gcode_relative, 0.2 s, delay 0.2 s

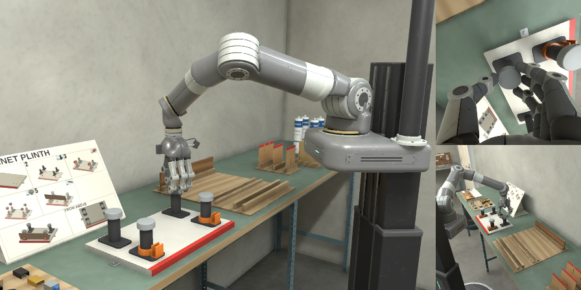R 584 -158 112, -2 2 -100, -50 86 3, 45, tips 0 -32 176, 30 21 177, 0 36 179, -30 22 176. Base. Camera 512 1193 535, -5 -98 -20, -100 5 1

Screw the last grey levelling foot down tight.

G91 G1 X0.0 Y0.0 Z0.0 A0.0 B0.0 C0.0 S66.3
M100 (thumb) 0.0 -12.2 0.0
M100 (index) 0.0 15.2 1.0
M100 (middle) 0.0 8.6 0.0
M100 (ring) 0.0 13.7 2.0
